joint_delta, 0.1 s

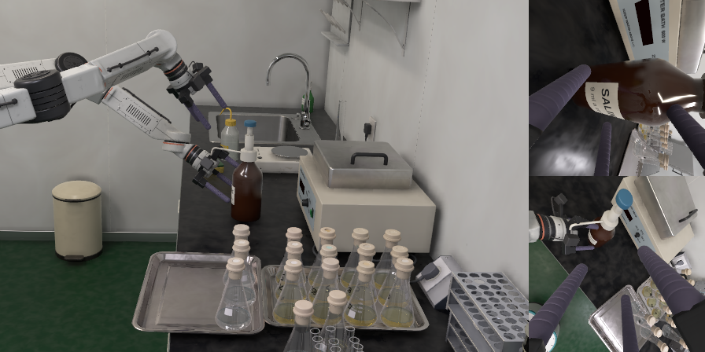R joints 105 -15 92 38 54 83 105, 800 229 1159, 57 18 -80, 76 24 60, 87. L joints 100 41 42 65 47 -10 -20, 897 351 897, 81 -32 -50, 46 -19 87, 105. Torso joints 735. Camera 760 -1649 1643, 10 94 -33, 99 -9 5

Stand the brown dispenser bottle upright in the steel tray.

R500501500502500500501500 L508500494512501505505479
